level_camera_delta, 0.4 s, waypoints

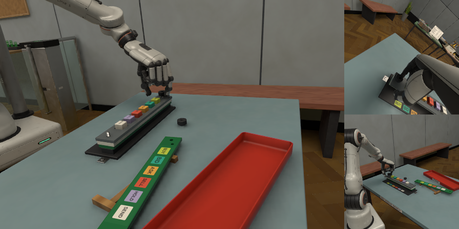R -80 256 885, 0 100 0, 92 0 -39, 32, tips 21 32 176, 20 107 179, 9 62 106, -14 57 94, -30 56 84. Base. Camera 1182, -3 37 93, 100 9 0

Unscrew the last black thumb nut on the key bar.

R522499500500500500497t500500500i501495500m500500500r500501500l500501500 B500500500
